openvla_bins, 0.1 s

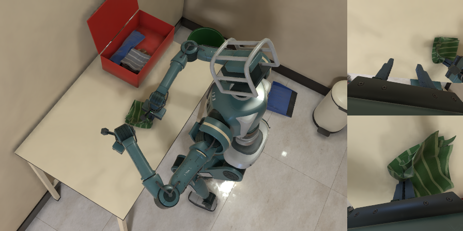R -113 11 1963, -18 42 89, -88 -48 5, 3. L -219 132 1721, -10 30 95, 50 -81 31, 61. Base. Camera 1758, 7 -47 -88

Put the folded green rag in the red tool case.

128 127 126 128 128 128 0 128 128 128 128 128 128 140 128 128 128
